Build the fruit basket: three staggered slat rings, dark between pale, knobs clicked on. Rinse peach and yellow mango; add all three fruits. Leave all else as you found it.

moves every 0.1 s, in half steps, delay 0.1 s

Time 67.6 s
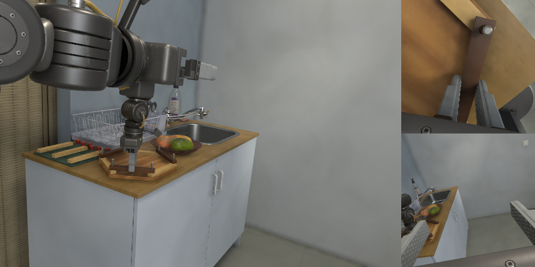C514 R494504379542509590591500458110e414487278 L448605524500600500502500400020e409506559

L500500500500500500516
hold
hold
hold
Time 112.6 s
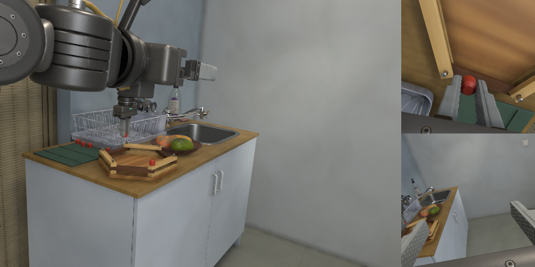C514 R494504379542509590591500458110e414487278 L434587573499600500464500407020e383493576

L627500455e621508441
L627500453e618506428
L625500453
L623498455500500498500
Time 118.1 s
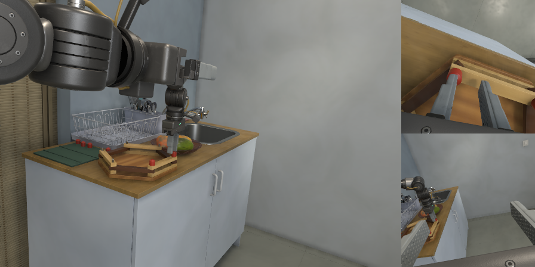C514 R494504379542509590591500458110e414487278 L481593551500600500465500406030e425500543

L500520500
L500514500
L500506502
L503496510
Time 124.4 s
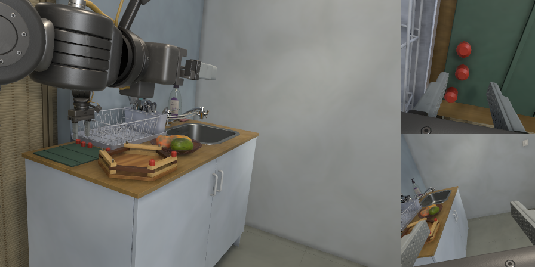C514 R494504379542509590591500458110e414487278 L374601599500600500453500412053e329493580

hold
L500508500
L500516500
L500528500
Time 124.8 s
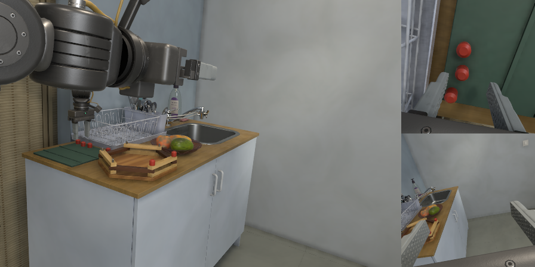C514 R494504379542509590591500458110e414487278 L374602599500600500453500412053e330493581

L500538500
L502538500
L500528500
L500514500
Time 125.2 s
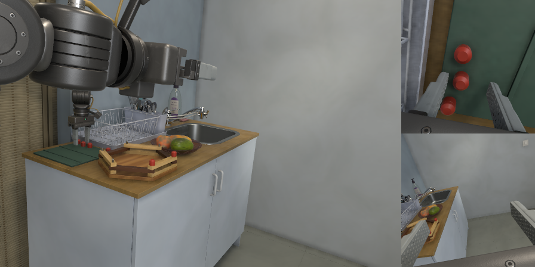C514 R494504379542509590591500458110e414487278 L374609599500600500453500412053e334494581

hold
hold
hold
hold
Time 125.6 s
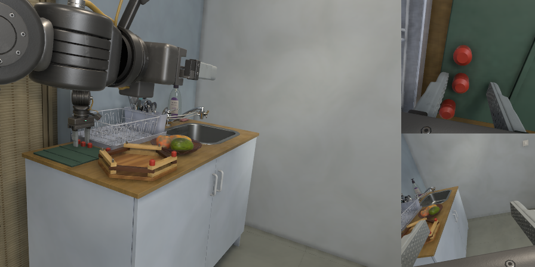C514 R494504379542509590591500458110e414487278 L374610599500600500453500412053e336494582

L500500500500502500460
L500500500500502500460
L500500498500500500460
L500500498500500500460
L500500500500500500471
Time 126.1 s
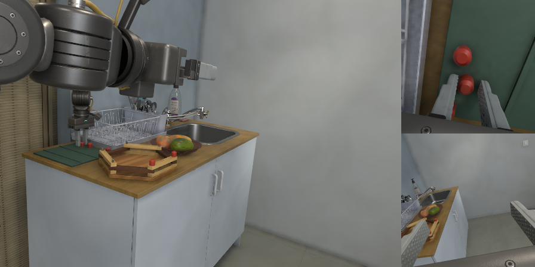C514 R494504379542509590591500458110e414487278 L374610599500600500453500412022e336494582

hold
L500494500
L500482500
L500462500
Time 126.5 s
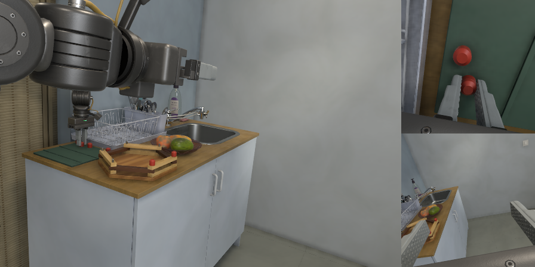C514 R494504379542509590591500458110e414487278 L374609599500600500452500412019e335494582

L500438500
L502422494
L509420484500498502500
L522432469500496502500
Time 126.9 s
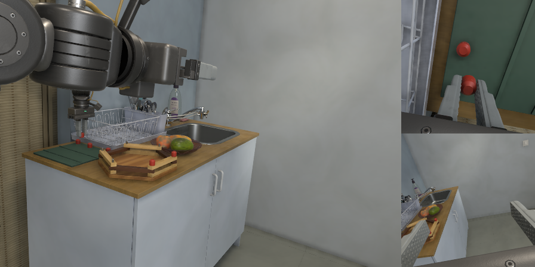C514 R494504379542509590591500458110e414487278 L374595598501600500453500412019e326492580

L539448450500492502500
L556466427500490500500
L569484408500488500500
L578494394498488500500
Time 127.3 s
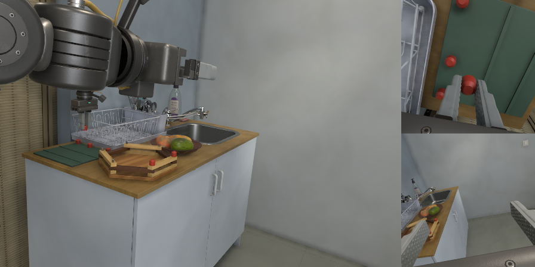C514 R494504379542509590591500458110e414487278 L384587585501600501459501409019e330491581

L580500390498486502500
L580500390498486502500
L582500388500486500500
L580500390500486500500
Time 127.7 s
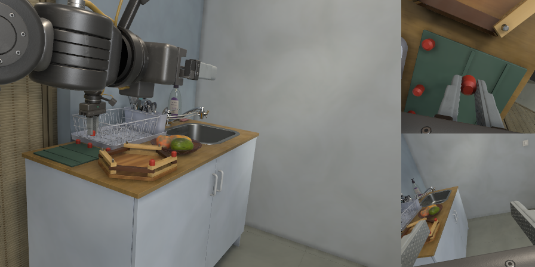C514 R494504379542509590591500458110e414487278 L400587563500600500467500405019e349493582

L580500390500484500500e627506489
L580500388498484500500
L580498390500486500500
L578502390500486500500
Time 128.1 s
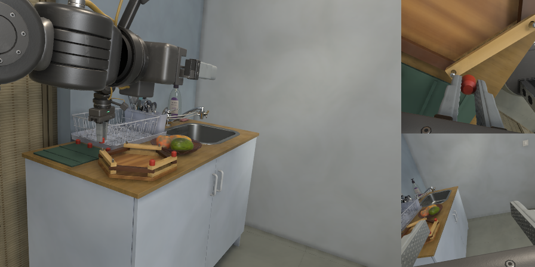C514 R494504379542509590591500458110e414487278 L416587541500600500477500403019e375495578

L576502396498486500500e627500449
L563510411498488500500e609496448
L541518444e572496462
L520526473500496498500e535512478
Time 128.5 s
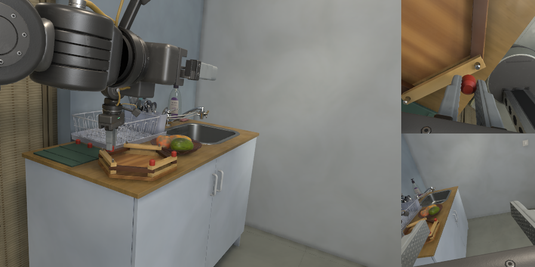C514 R494504378542509590591500458110e414487278 L429589524499600500485500401019e397495569

L506524492
L500516500
hold
hold
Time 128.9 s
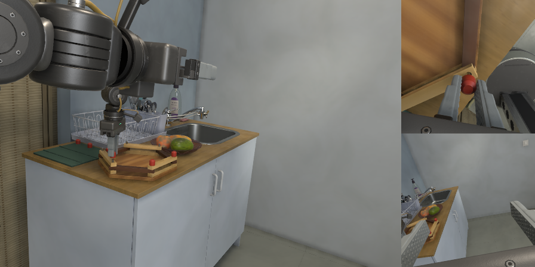C514 R494504379542509590591500458110e414487278 L430593523500600500486500401019e398497568

L500500498
hold
hold
hold
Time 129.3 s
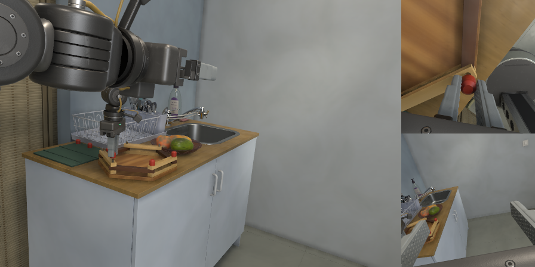C514 R494504378542509590591500458110e414487278 L430593523500600500486500401019e398497568

L500504502
L500510500
L500516500
L500516500
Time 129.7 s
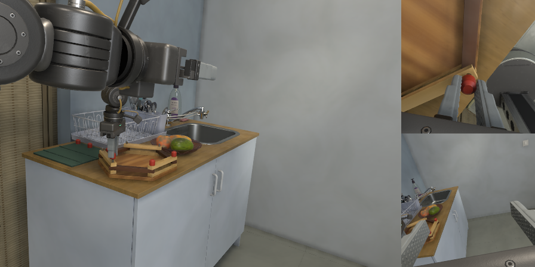C514 R494504379542509590591500458110e414487278 L430594523500600500486500401019e399498568

L500516500
L498514500
hold
hold
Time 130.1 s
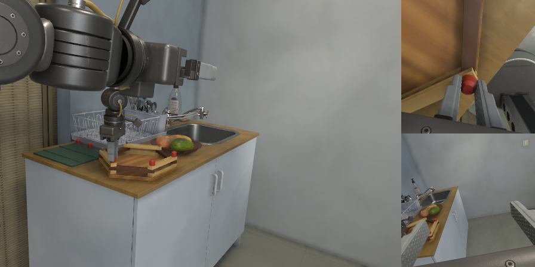C514 R494504379542509590591500458110e414487278 L430597523500600500486500401019e399500567

hold
L500502500500500502511
hold
hold
hold
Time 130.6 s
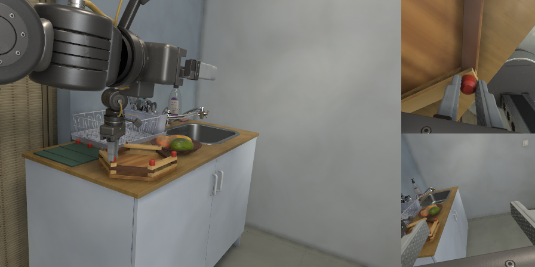C514 R494504379542509590591500458110e414487278 L430597523500600500486500401030e399500567

hold
hold
L498492500
L498480500
L498472494
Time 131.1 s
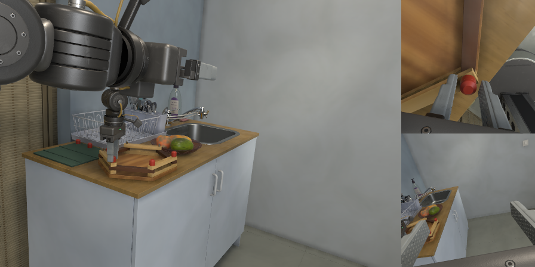C514 R494504379542509590591500458110e414487278 L430597523500600500486500401030e399500567

L499476482
L499488476
L499502474
L499512482
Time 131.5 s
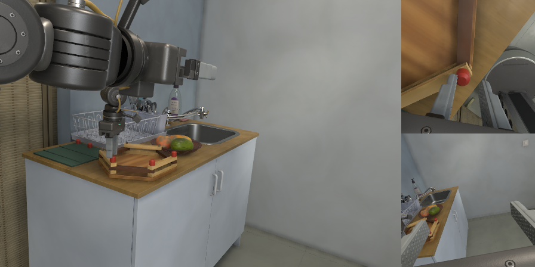C514 R494504379542509590591500458110e414487278 L430592520500600500486500401030e401498566

L498520492
L498520500
L498522500
L498516498
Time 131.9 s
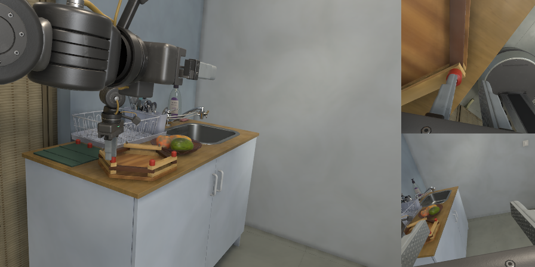C514 R494504378542508590591500458110e414487278 L430593518500600501486501401031e402499565

L498504500
L498496506
L499490516
L501494524
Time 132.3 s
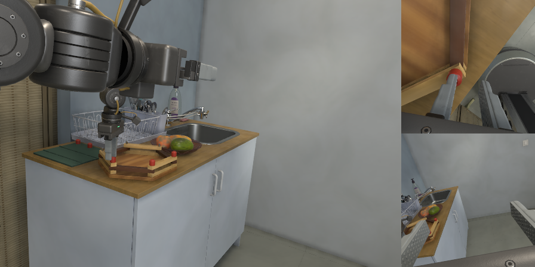C514 R494504379542509590591500458110e414487278 L430593519500600501486501401030e402499565

L501506524
L501520518
L501528510
L502522502
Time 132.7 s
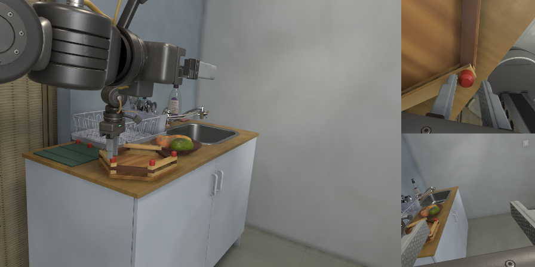C514 R494504379542509590591500458110e414487278 L430595523500600500486500401030e399500568

L498512500
hold
L498500500
Le506492496
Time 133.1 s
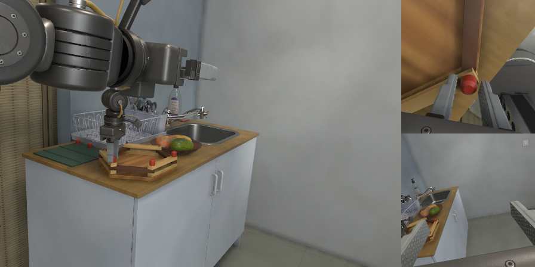C514 R494504379542509590591500458110e414487278 L430597523500600500486500401030e399501567

hold
hold
hold
L498498500500500500470
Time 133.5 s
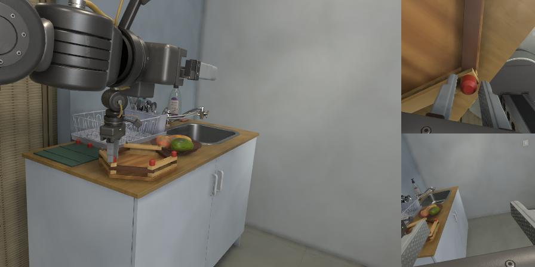C514 R494504379542509590591500458110e414487278 L430597523500600500486500401030e399500567

hold
L500500500
hold
hold
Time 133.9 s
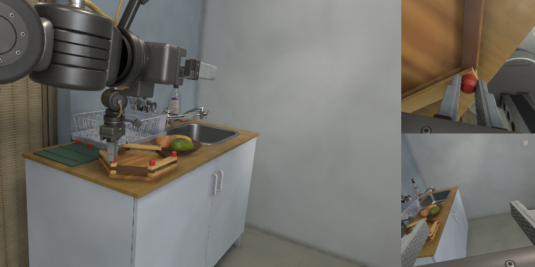C514 R494504379542509590591500458110e414487278 L430597523500600500486500401020e399500567

hold
hold
L500500500
L500498500
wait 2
L500498500500500498514
hold
L500498500500500500500
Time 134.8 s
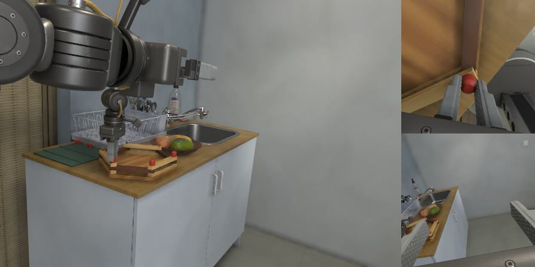C514 R494504379542509590591500458110e414487278 L430597523500600500486500401019e399500567

hold
hold
L500500500
L500492500
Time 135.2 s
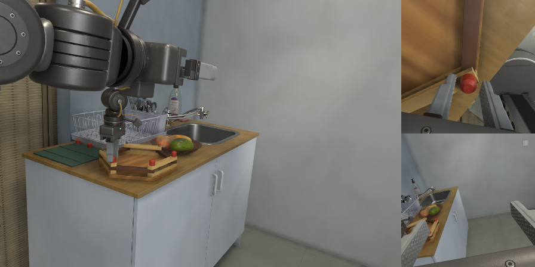C514 R494504379542509590591500458110e414487278 L430597523500600500486500401033e399499567

L500480500
L493466510500498498500
L484456527500494498500
L465462556500486496500
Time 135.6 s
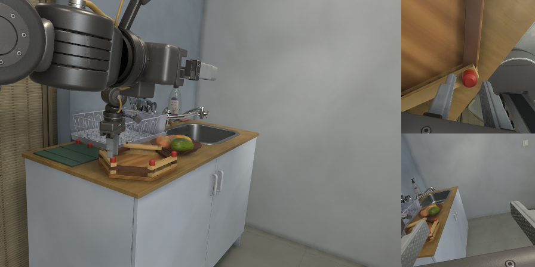C514 R494504378542509590591500458110e414487278 L429591525501600500487500401033e396496570

L445478589498478494500
L430496610498472492500
L427500620501470490500
L427500620501470490500
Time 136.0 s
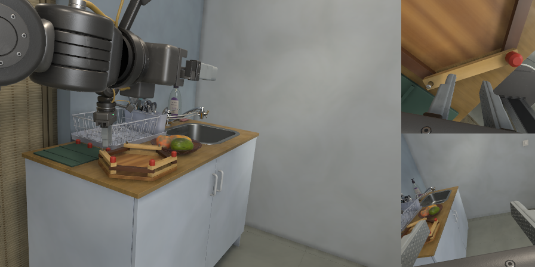C514 R494504379542509590591500458110e414487278 L417588545506600500504500400033e370494580

L427500620501470490500
L427500618503470490500
L427500618503470490500
L429498620503470490500
